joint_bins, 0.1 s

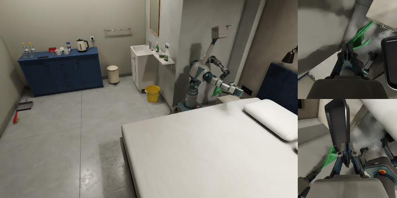R joints 99 66 -101 131 58 -51 122, 485 -194 658, 38 33 -86, -64 -57 -51, 5. L joints 115 13 -107 99 92 -101 104, 491 85 706, 0 47 -88, 34 -83 -44, 2. Torso joints 133. Base. Camera -1181 -1857 1956, 23 79 -57, 96 -27 0

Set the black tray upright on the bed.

128 128 128 128 128 128 128 0 128 128 128 128 128 128 128 0 128 104 127 127
